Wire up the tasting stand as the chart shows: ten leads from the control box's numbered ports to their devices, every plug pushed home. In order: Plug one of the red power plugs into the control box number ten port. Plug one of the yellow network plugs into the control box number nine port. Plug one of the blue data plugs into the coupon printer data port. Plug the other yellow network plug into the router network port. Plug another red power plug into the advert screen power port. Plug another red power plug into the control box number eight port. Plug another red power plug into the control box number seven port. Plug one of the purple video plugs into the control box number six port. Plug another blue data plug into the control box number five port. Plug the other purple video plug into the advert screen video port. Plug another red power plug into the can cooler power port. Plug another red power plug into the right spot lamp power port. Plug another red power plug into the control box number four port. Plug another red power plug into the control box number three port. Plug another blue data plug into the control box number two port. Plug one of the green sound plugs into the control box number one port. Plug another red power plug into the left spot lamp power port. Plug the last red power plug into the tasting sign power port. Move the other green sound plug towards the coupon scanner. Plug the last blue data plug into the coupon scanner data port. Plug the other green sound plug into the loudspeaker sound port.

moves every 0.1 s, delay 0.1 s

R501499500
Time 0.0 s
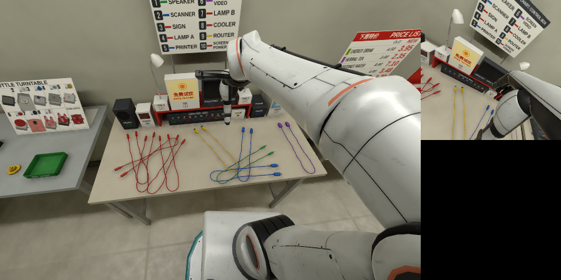C552 R515609382500600501502499600136t521485675i530648677m506649678r482650673l460647646e542531249 E501552

E497491
E492469
R500500499 E486447
E484440
E488453
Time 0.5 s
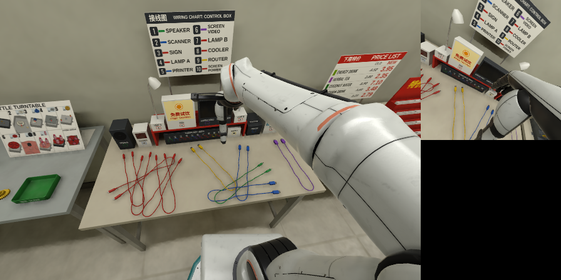C544 R510611380501600501498499600136t521485675i530648677m506649678r482650673l460647646e541534249 E499544

hold
hold
hold
hold
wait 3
B500505502
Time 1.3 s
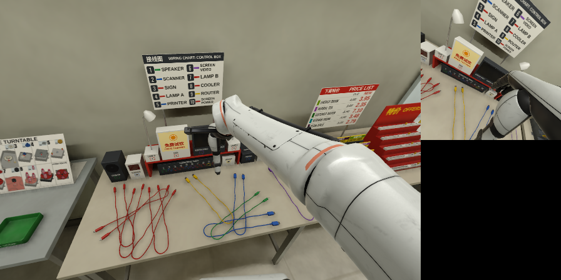C537 R505613379501600501495499600136t521485675i530648677m506649678r482650673l460647646e541536249 E497537

B501517506
B502531511
B503543516
B504552519
B504558521
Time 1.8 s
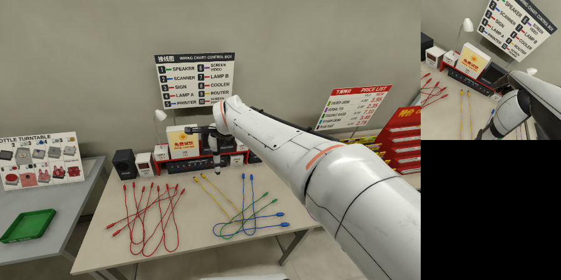C537 R505613379500600501495499600136t521485675i530648677m506649678r482650673l460647646e540536249 E497537

B503561523
B503560522
B503557521
B503549518
B503540515
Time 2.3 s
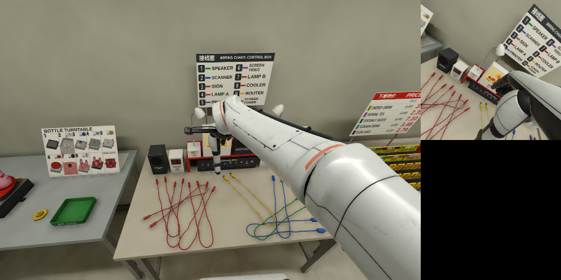C537 R505613379501600501495499600136t521485675i530648677m506649678r482650673l460647646e542536249 E497537

B502527510
B501513505
hold
hold
hold
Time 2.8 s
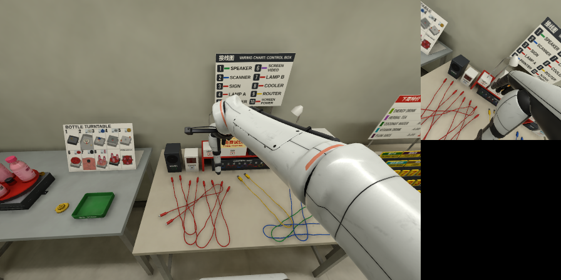C537 R506613379501600501495499600136t521484675i530648677m506649678r482650673l460647646e541536249 E497537

hold
hold
hold
hold
Ri499500500m500496500
Ri497500500m500472496r500482502l500495503
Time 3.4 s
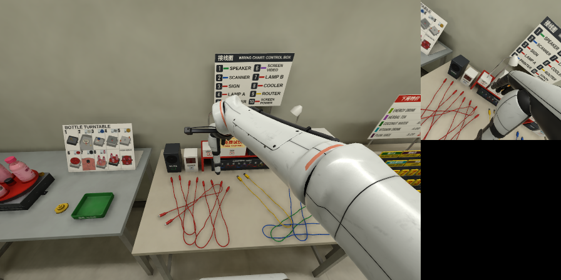C537 R505613379501600501495499600136t521485675i530648677m506649678r482650673l460647646e541536249 E497537

Ri494500500m501433475r500445491l503462510
Ri493500499m502423441r502414454l509421491
Rm503448437r504431429l510417449
Rm502482457r502470439l505452434
Rr501495472l500491455
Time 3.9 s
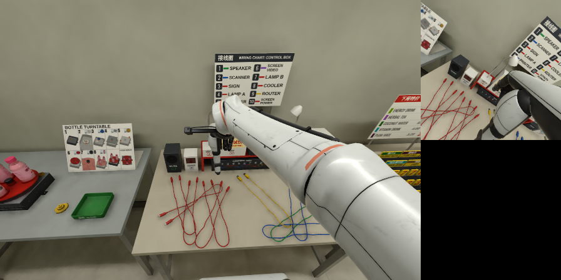C537 R505613379501600501496499600098t521484675i522644678m508563615r485557614l470555617e541536249 E497537

Rm500500495l499503482
Rr501500497l501502495
R501502500r501501494l502500496
R501506500r500501495l501500498e500506500
R501511499r500500497e500513500
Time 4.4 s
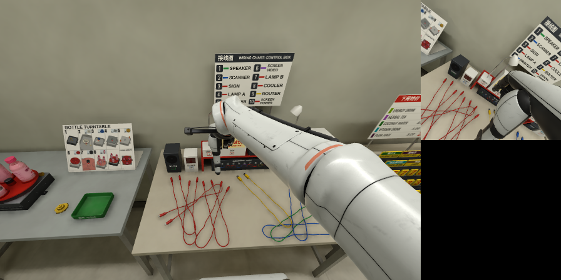C537 R505614379501600501495499600097t521484675i522643678m509562606r486557596l470556586e541536249 E497537

R500516499e500518499
R500520500e500520500
R501525500e500521501
R501525500e500521500
R501521500e500521500
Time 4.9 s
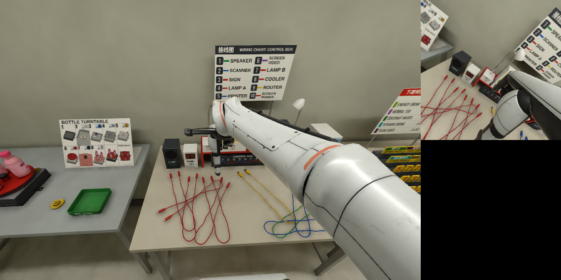C537 R505615379501600500495500600097t521484675i522643678m509562606r486557594l470556585e541535249 E497537

R501521499e500521500
R501520499e500521500
R500519500e500520500
R500518500e500520500
R501520499e500520500
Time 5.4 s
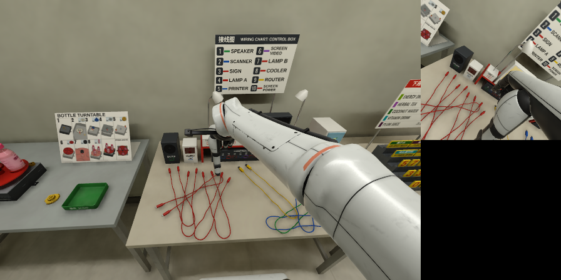C537 R505615379501600501495499600097t521484675i522643678m509562606r486557594l470556585e541535249 E497537

R501521499e500520500
R501518500e500520500
R500518500e500521500
R500520500e500521500
R501522499e500521500
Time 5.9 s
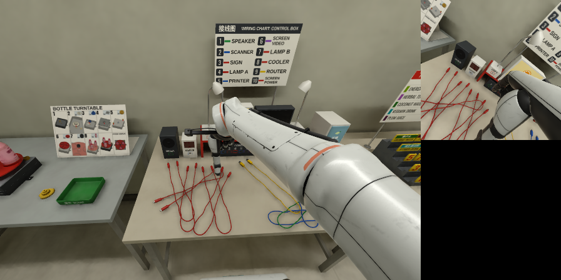C537 R505614379500600501495499600097t521484675i522643678m509562606r486557594l470556585e541535249 E497537

R501521499e500521500
R501519500e500521500
R500520500e500521500
R500518500e500521500
R501514499e500521499
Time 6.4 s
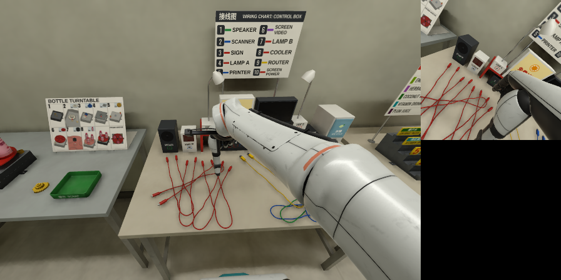C537 R505615379501600501495499600097t521484675i522643678m509562606r486557594l470556585e541535249 E497537

R501508500e500514499
hold
hold
hold
hold
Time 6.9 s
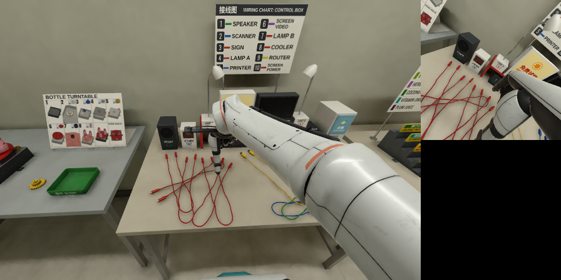C537 R505613379500600501495499600097t521484675i522643678m509562606r486557594l470556585e541536249 E497537

hold
R506510508497505501500t500503501i500499500
R512519517494511502500t500508501i500493500
R512520517492518504500t500511501i500491499
R509513512493523505500t500512500i500492499
R508510509495526505500t500512500i500492499
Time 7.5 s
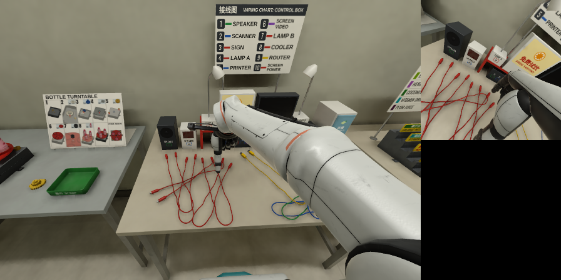C537 R508619384496600493511508599085t522493677i522635679m509562606r486557594l470556585e538535258 E497537

R508510509496527505500t500513500i500488500
R508511509497527504500t500513500i500487500
R508511508497527503500t499512500i499487500
R507510508498527502500t499511500i499487492
R507511508499527501500t500510497i500488486
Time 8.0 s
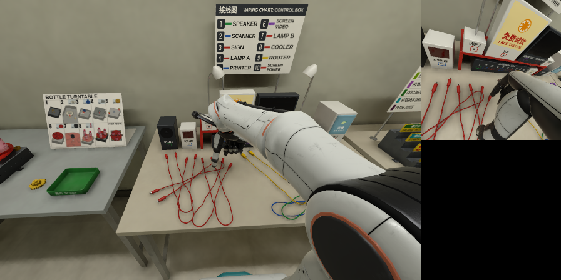C537 R512625389481598491556518581056t521512677i522617678m509562606r486557594l470556585e535534269 E497537

R507511507500528500500t500509491i502488480
R506511506501527500500t501510483i502490486
R505511506503527499500t501506487i502490494
R506512506503527498500t501504490i501491499
R505512506504527497500t502508493i501495500
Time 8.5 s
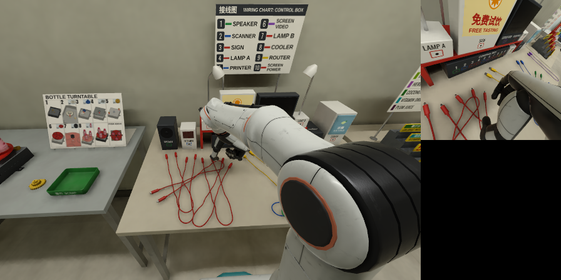C537 R515630394477597502586520547031t522528664i524598657m509562606r486557594l470556585e532536279 E497537

R505512506505526496500t502511495i501496500
R504512505507526495500t501510497i500497500
R504513505508526494500t501507499
R503514505509525493500t500502500
R503514504510524493500t500501500
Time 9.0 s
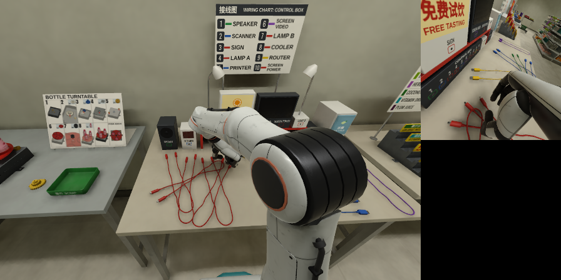C537 R518637399491597524599510495014t524541655i525590657m509562605r486557594l470556585e526539290 E497537

R503515503511523492500t500499500
R503516503512522491500t500502499i501496498m500500499r500500498l500500499
R502520502511520491500t500502500i500499500m500500501r500500499l501500500
R503520501509516492500t500503499i500497499m500500499l500500499
R503513500505509495500t500501500i500501500m500500501r500500501l500500501
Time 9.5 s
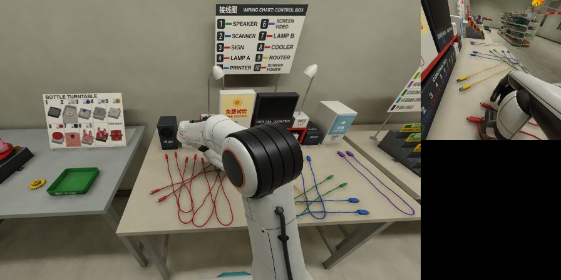C537 R521644402517589541591502458012t524542654i525589656m509562605r486557593l470556584e517546303 E497537

Ri500501500
hold
Rl501500500
hold
hold
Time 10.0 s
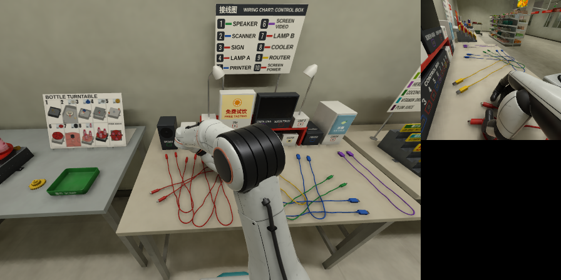C537 R522649402527585545586500448011t524544654i525590656m509562606r486557594l470556585e515548307 E497537

hold
R501499498
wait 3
R502499499
R504500498
R505500498
R505500498
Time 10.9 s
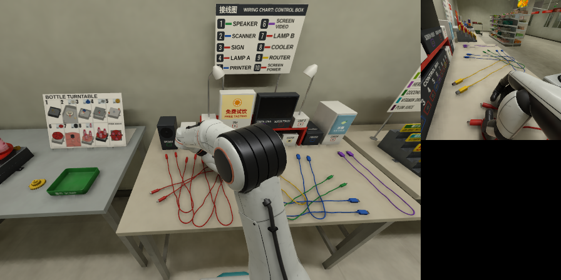C537 R522649402527586545586500448011t524544654i525590656m509562606r486557594l470556585e515548306 E497537

R504500498
R504501498
R505501498501500499500
R505500498
R504500497
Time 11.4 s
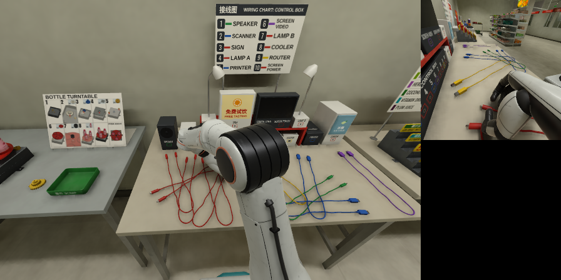C537 R524650401527585545586500448011t524544654i525590656m509562606r486557594l470556585e516548306 E497537

R504501497
R504502498
R504502498
R504502497
R505501497
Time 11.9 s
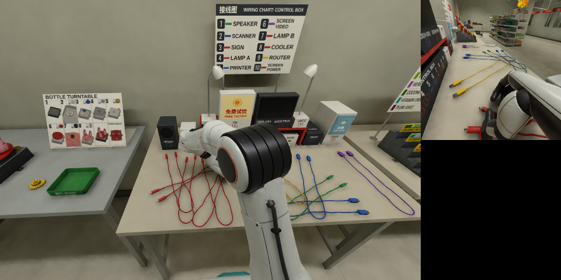C537 R526651401527585545586500449011t524544654i525590656m509562606r486557594l470556585e517547305 E497537

R505500497
R505500497
R505501497
R505501497
R505500496
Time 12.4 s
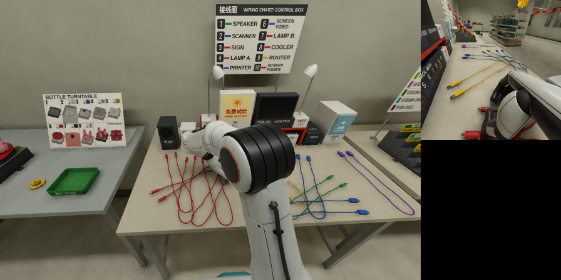C537 R528651399527585545586500449011t524544654i525590656m509562606r486557594l470556585e518547305 E497537

R505500496
R504500497
R502502499
R501503499
R500503499
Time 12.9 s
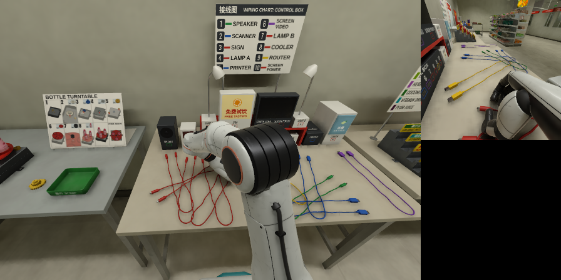C537 R530652398527585545586500449011t524544654i525590656m509562606r486557594l470556585e518546304 E497537

R500503499
R501503500t500500501
R501499499
hold
hold
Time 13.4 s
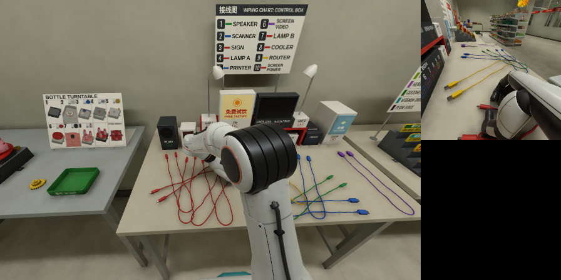C537 R530653398527585545586500449011t525544655i525590656m509562606r486557594l470556585e518546304 E497537

hold
Rt499499500
hold
hold
hold
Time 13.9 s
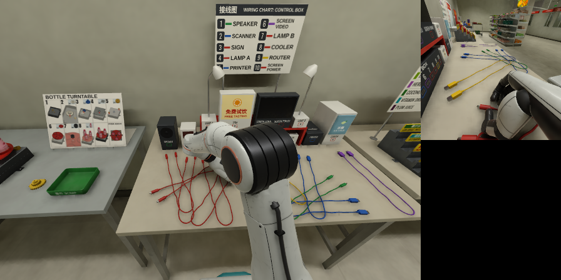C537 R530653398527585545586500448011t525544655i525590656m509562606r486557594l470556585e518546304 E497537

hold
R501500501t500502500i500497500
R502500503t500505500i500495500
hold
R502500500i501495500
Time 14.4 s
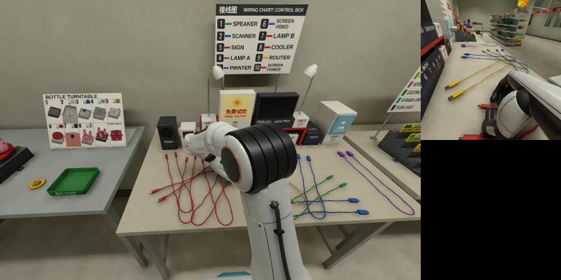C537 R531653399527585545586500449006t525547654i525587657m509562605r486557594l470556585e518546305 E497537

Rt500502500i501495500
Ri501495500
Rt499503500i500495500
Rt499503500i500495500
Rt499504500i500495500
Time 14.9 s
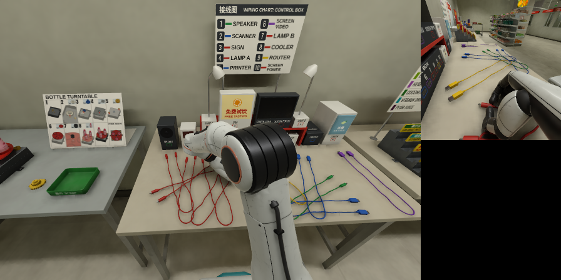C537 R531653399527585545586500449000t525550655i526580657m509562605r486557594l470556585e518547305 E497537

Rt500501499i500498498m500500499r500500499l500500499
Rt500504498i501496497m500500496r500500496l500500496
Rt501506496i502493495m500499495
Rt500504498i501496498m500500495r500500496l501501496
Rt500501499i500498499m500500495r500500496l501501496
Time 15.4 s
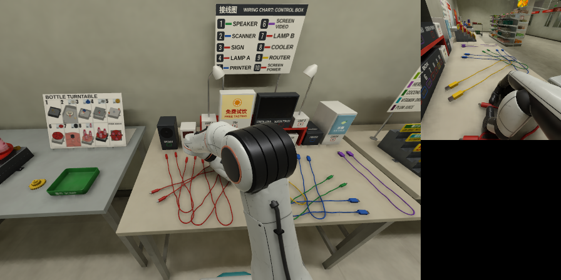C537 R531654399527585545586500448000t525551654i527578656m509561601r486557590l470556581e518547305 E497537

R501497500m500500496r500500496
R502486500502500501500m500500496r500501496l500501497
R507473501505498503500t500504499m500500496r499501497l500501497
R523465505505494504500
R540465510504490503500m500502498r499502498
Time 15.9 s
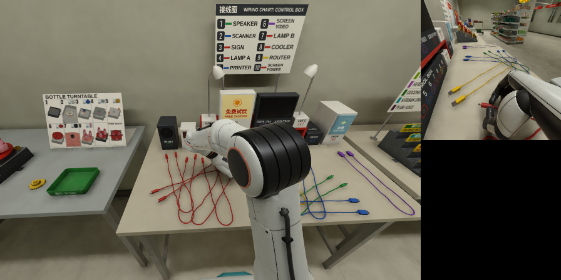C537 R533646400524584550587504451000t525550654i526579656m509561594r486558584l470558576e521544301 E497537

R553472515503489502500i500496499m500502498r500502498l500500499
R558481517502489500500t501504498m500502498r500502498l500501498
R561491518501490499500t501505498i501495498m500501497r500501497l500501498
R561498519500491498500t501506497i501494497r500501497l500501498
R562505519498491497500t500507497r499502498
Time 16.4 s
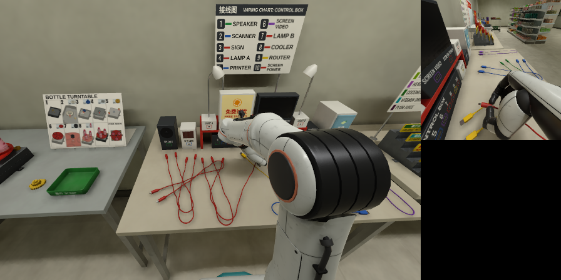C537 R562636409511583555595508470000t525551654i526578657m509564590r486560581l469559574e532538289 E497537

R561511520497490496500i501494497m500500499
R556515526498489496500t500508497i501493497
R548517531498488496500t501508497
R530515533499490496500r500500499
R513510531501492497500
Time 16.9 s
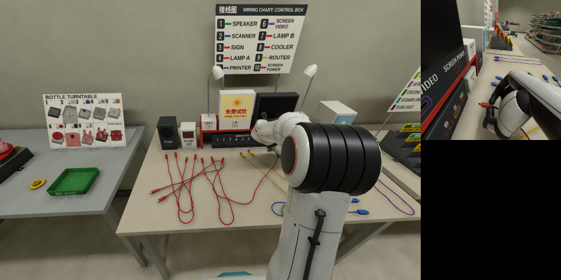C537 R590643423504586551600501490000t525551654i526578657m509564589r485561580l469559573e541542298 E497537

R503505519501496498500
hold
hold
Rt500505498i501495498
R500499500501500499500t500503499i500497499
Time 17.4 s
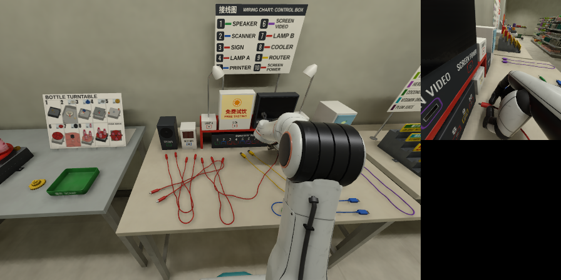C537 R592645430503586551600499495000t525551654i526578657m509564589r485561579l469559572e543545305 E497537

Rm500499502r500500501l501499501
R500500500t501506497i501495497
R499500502501499500500i501494497m500500501l501500500
R499499504t501507497m500501499r500500499
R499498504501499500500
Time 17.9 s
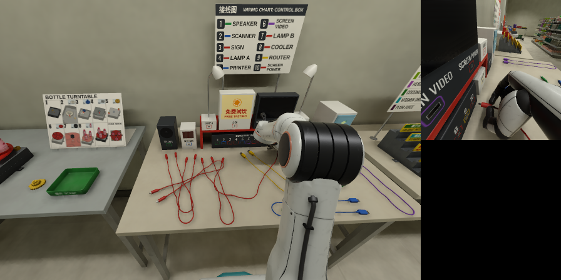C537 R591645431503585553600498497000t525551655i526578657m509563590r486561580l469559573e543545305 E497537

R499499504501498500500r500501499
R499499505i501494497
R500499505501499500500
R500499504
R500499503501500500500
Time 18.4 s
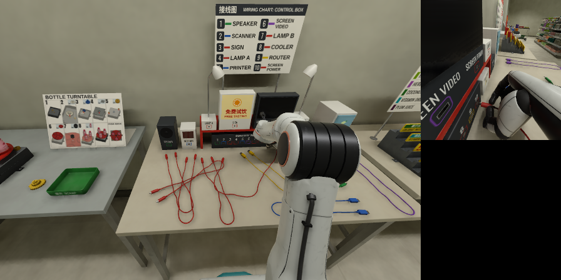C537 R591645434502584553600498499000t525551655i526578657m509564590r486561580l469559573e543546307 E497537

R499498503
R499498503
R500499504
R500499504t501508497i501492497
Rt502510496i502491496
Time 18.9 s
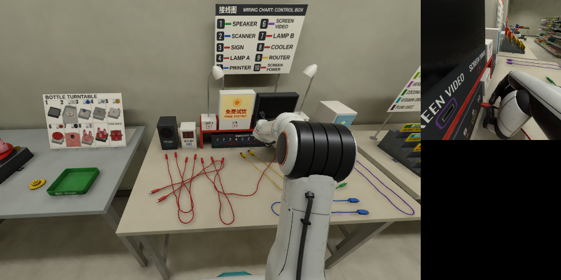C537 R591645436502584554600498498000t524551654i526578657m509564590r486561580l469559573e543547308 E497537

Rt502511495i502490495
Rt502512494i502489494
Rt503514494i502488494
R499499502t504520490i504482490
R499498504t505523487i505479487
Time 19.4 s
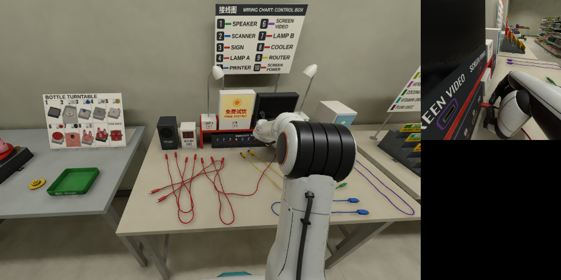C537 R591645437502584554600498498000t523552655i526578657m509564590r486561580l469559573e543547308 E497537

R499497507501499500500t505524487i505478487
R499497508
R499497510
R498497512
R498497509
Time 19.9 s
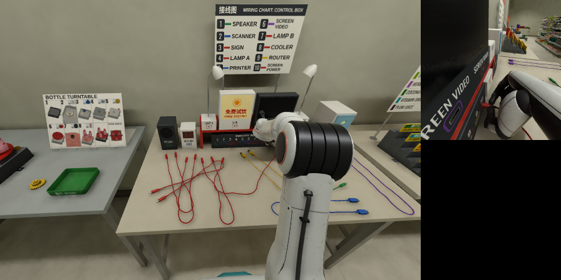C537 R591645439502584555600499499000t522552655i526578657m509564589r486561580l469559573e543547310 E497537

R499497509t506523487i505477485
R499497508500499500500
hold
hold
R500498503t504512494i503488493
